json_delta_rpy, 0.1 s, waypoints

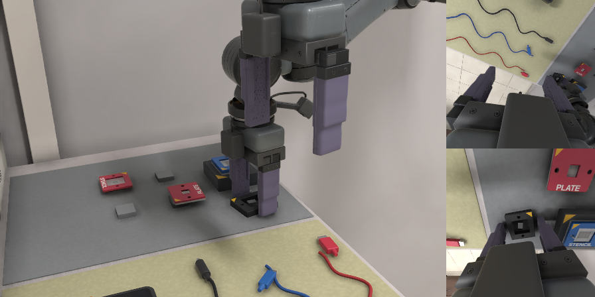R 397 -66 16, 0 0 -100, 20 -98 0, 63. L 442 145 208, 0 0 -100, 27 -96 0, 94. Camera 664 589 385, -30 -88 -38, -94 33 -4

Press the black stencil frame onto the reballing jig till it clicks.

{"right": {"position": {"x": -0.2, "y": 0.2, "z": -0.1}, "rotation": {"roll": 0.2, "pitch": -0.1, "yaw": -0.3}, "grip": 0.39}, "left": {"position": {"x": -0.2, "y": -0.3, "z": -0.1}, "rotation": {"roll": 0.1, "pitch": 0.1, "yaw": -0.3}}}
